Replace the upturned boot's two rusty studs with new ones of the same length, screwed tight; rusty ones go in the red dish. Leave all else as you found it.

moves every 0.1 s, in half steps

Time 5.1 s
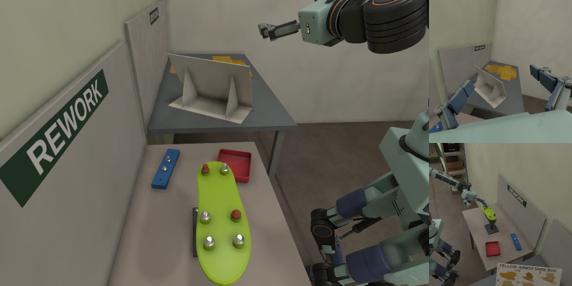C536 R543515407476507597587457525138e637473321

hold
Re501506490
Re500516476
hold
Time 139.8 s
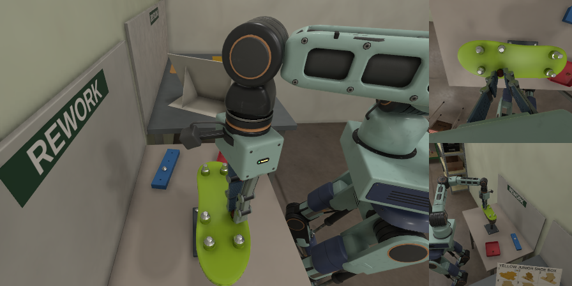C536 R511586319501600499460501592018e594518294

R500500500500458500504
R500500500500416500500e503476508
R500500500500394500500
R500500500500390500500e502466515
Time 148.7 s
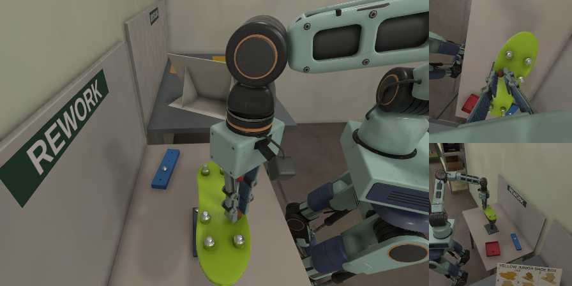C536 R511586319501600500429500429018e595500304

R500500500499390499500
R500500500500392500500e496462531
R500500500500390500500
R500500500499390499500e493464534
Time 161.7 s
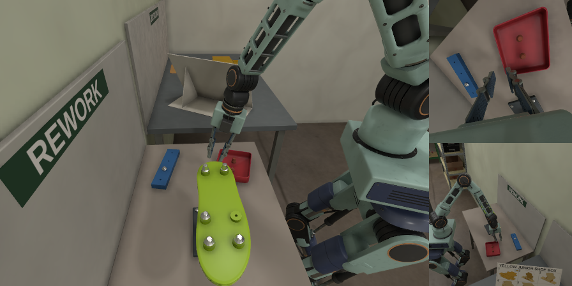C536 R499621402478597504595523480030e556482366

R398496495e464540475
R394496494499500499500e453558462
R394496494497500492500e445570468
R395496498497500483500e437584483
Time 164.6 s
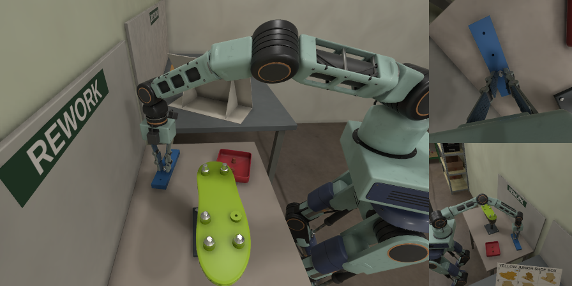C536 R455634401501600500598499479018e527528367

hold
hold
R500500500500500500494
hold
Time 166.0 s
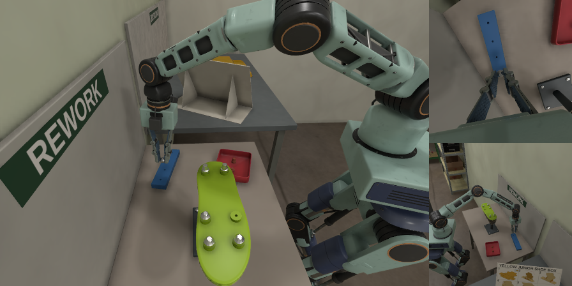C536 R458615391493600498600507495017e535509358

R524428421500478511500
R527434421500478511500
R528434420500476508500e565436462
R532436421502476507500e565444465
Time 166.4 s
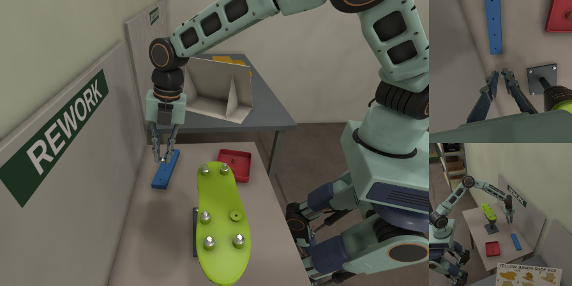C536 R464600373484599496598516512017e550493350

R537438419502476507500e568446470
R541440421503478506500
R544444420504476504500
R548450422504476501500
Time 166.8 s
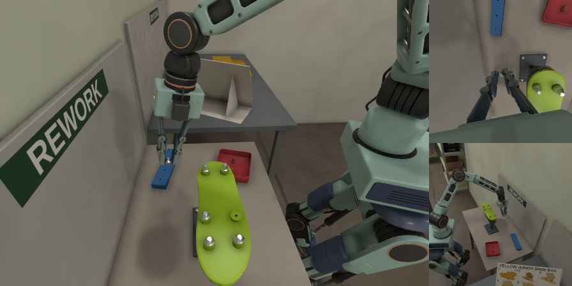C536 R473586355480598496593521530017e565481344

R554452422504476498500
R561456423507476495500
R565464424507476493500e556478487
R572472425505476488500e549482488
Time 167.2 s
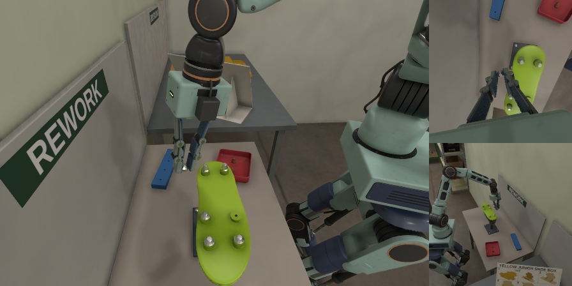C536 R486577339482598496586517548017e579474342

R577478429505476486500e541486494
R580488435506476481500e532490495
R581498439505474480500e522496493
R567516451505470483500
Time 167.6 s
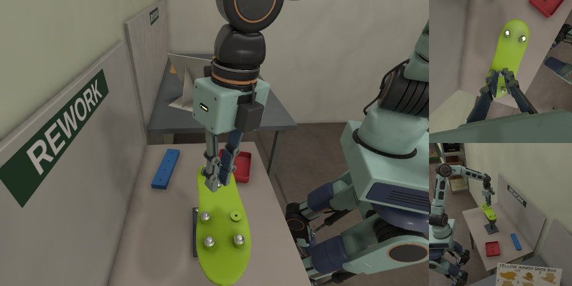C536 R504574324495600499576505564017e588471341

R548532466504468487500
R528540479500470492500
R510538493498474496500
R501530499500480500500
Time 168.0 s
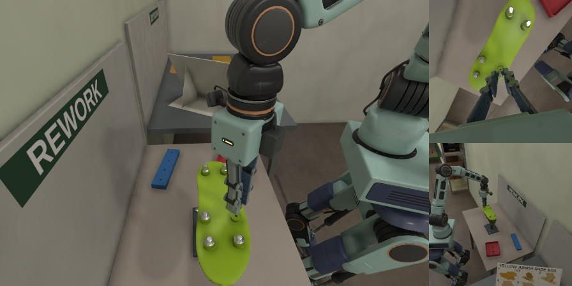C536 R511580319501600500562499578017e586473339

R500522500500488500500
R500512500500494500500
hold
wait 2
R500502500
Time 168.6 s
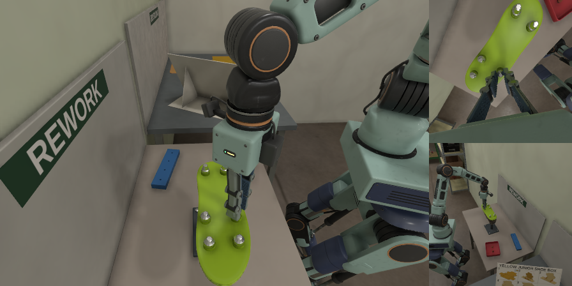C536 R511584319501600500555499583017e585473339

R501504499
R501506499
R500508500
R499508501
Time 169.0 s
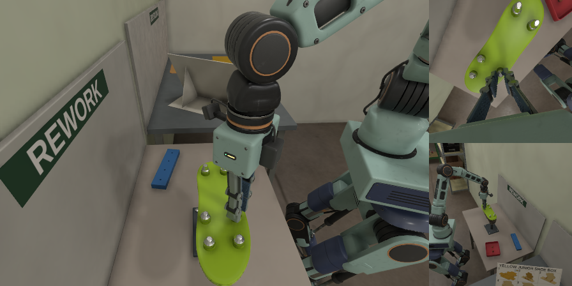C536 R511586319501600500555499583017e585474338

R500506500
R500504500
R500504500500508500500
R500504500500546500500e506506484
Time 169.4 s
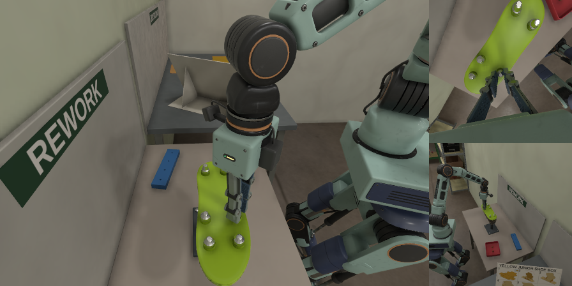C536 R511586319501600500557499582017e585474338

R500504500500588500500
R500504500500606500500e511512467
R500504500500610500500
R500504500500612500500
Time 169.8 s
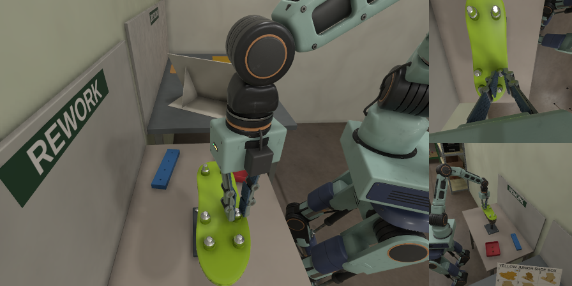C536 R511586319501600499597499523017e587476332

R500504500501612499500e514522461
R500504500501610499500
R500504500501612499500e513524460
R500504500500610500500
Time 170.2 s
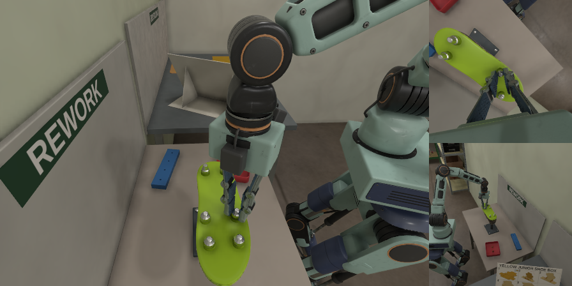C536 R511586319501600499582499442017e590480324

R500504500501610499500e511528459
R501504501501612499500
R501504501500610500500e511534459
R501504501500612500500
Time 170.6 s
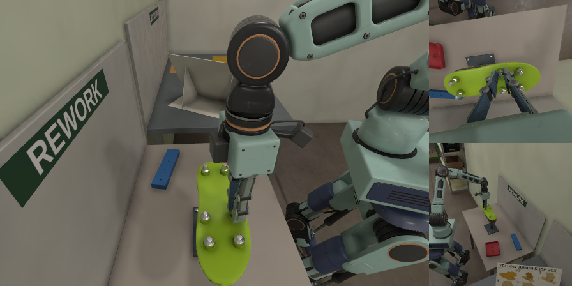C536 R511586319501600499522499403017e592486316

R501504501501610499500
R501504501501610499500e508540461
R501504501500610500500
R501504501501610499500e506542464
